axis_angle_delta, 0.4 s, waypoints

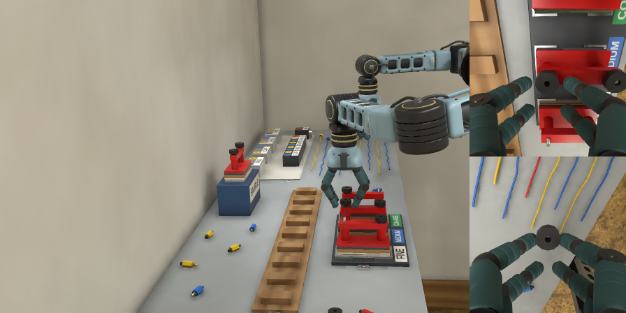R 371 -454 133, 0 0 -100, -92 -39 0, 22, tips 19 -19 131, 19 20 131, -19 13 129, -19 -13 130. L 432 147 108, 0 0 -100, -100 2 0, 34, tips 19 25 131, 19 -25 131, -19 -23 131, -19 24 131. Base. Camera 387 1659 596, 19 -95 -24, -98 -18 -6

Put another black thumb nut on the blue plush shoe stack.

right position: 0.0 0.0 0.0; gripper: 0.6; thumb: 0.0 0.4 -0.1; index: 0.0 -0.7 -0.2
left position: -1.6 -0.9 0.0; rotation: 0.00 0.00 1.00 58.8; gripper: 3.4; thumb: 0.0 0.0 0.0; index: 0.0 -0.1 0.0; middle: 0.0 0.0 0.0; ring: 0.0 0.1 0.0
base: 0.0 0.0 0.0
